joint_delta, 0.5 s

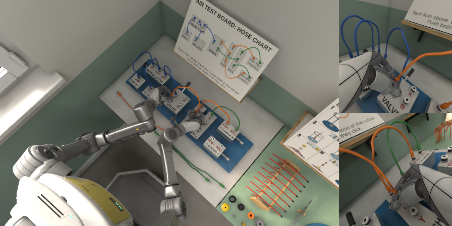R joints 19 2 -45 75 -48 -62 152, 683 -7 800, 75 42 -51, 46 -89 -5, 0, tips 19 44 122, 18 68 123, 7 47 79, -11 43 70. L joints 15 13 -31 103 -17 -70 107, 661 136 848, 50 -47 -73, -63 -78 7, 0, tips 18 -43 123, 18 -66 124, 7 -48 68, -11 -46 60. Torso joints 756. Base. Camera 329 -218 2036, 20 24 -95, 61 -79 -7

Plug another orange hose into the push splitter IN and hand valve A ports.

R501496498465484515531500t504528484i505474485m500500494r500500495 L501500500497501501500500t501494497i501505498m500501500r500500500 B500500500
